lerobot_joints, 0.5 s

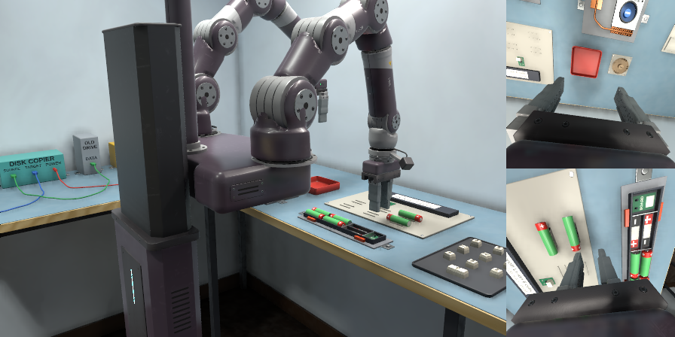R joints -9 43 12 109 1 16 -83, 424 -126 46, 0 1 -100, -100 -2 0, 29. L joints 6 28 11 86 0 55 -6, 503 235 236, 0 0 -100, 0 100 0, 94. Torso joints 726. Base. Camera -461 -868 431, 54 81 -24, 83 -56 -3
{"right_j1.pos": -9.5, "right_j2.pos": 43.0, "right_j3.pos": 12.2, "right_j4.pos": 108.8, "right_j5.pos": 1.4, "right_j6.pos": 15.6, "right_j7.pos": -83.2, "right_grip.pos": 31, "left_j1.pos": 6.0, "left_j2.pos": 27.8, "left_j3.pos": 11.0, "left_j4.pos": 85.7, "left_j5.pos": 0.0, "left_j6.pos": 55.4, "left_j7.pos": -6.0, "left_grip.pos": 100, "t1.pos": 725.9, "forward.pos": 0.0, "left.pos": 0.0, "turn_left.pos": 0.0}

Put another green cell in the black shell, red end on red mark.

{"right_j1.pos": -3.6, "right_j2.pos": 52.3, "right_j3.pos": 7.2, "right_j4.pos": 93.2, "right_j5.pos": -0.4, "right_j6.pos": 26.7, "right_j7.pos": -86.9, "right_grip.pos": 31, "left_j1.pos": 6.0, "left_j2.pos": 27.7, "left_j3.pos": 11.0, "left_j4.pos": 85.8, "left_j5.pos": 0.0, "left_j6.pos": 55.4, "left_j7.pos": -6.0, "left_grip.pos": 100, "t1.pos": 726.0, "forward.pos": 0.0, "left.pos": 0.0, "turn_left.pos": 0.0}
